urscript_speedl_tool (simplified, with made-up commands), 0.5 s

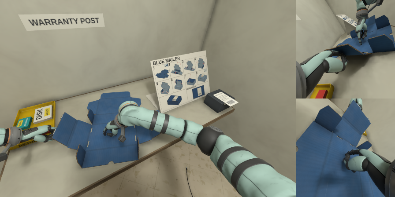R -136 506 330, 8 100 2, -93 7 36, 0, tips 28 65 79, 24 93 102, 4 33 54. L -370 472 277, 31 95 5, -50 21 -84, 0, tips 27 -66 79, 25 -92 102, 4 -34 54. Base. Head -10 30. Camera 519, 2 64 77, 100 -3 0

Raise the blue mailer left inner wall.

right: speedl(in_tool([0.000, 0.000, 0.000, 0.00, 0.00, 0.00]), a=5)
right: rq_move(255)
right: set_thumb([0.000, 0.000, 0.000])
right: set_index([0.000, -0.004, 0.001])
right: set_middle([0.000, 0.000, 0.000])
left: speedl(in_tool([0.039, -0.036, -0.033, -0.20, -0.22, 0.01]), a=5)
left: rq_move(255)
left: set_thumb([0.000, 0.000, 0.000])
left: set_index([-0.002, -0.001, -0.001])
left: set_middle([0.000, 0.000, 0.000])
set_base([0.000, 0.000, 0.000])
set_head([0.00, 0.00])
